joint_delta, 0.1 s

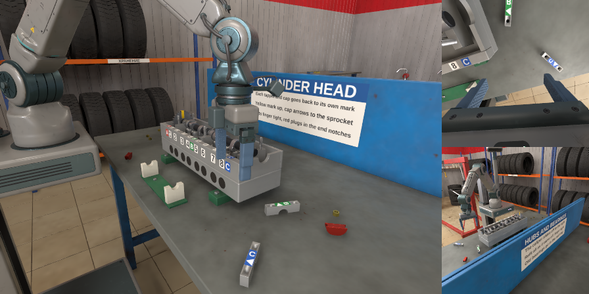R joints 59 39 2 90 -3 52 -43, 358 -477 955, -3 0 -100, -21 -98 1, 100. Torso joints 544. Base. Camera 78 -841 1156, 54 77 -34, 82 -57 -1

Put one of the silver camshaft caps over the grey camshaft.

R514559455434548500619500 B500500500
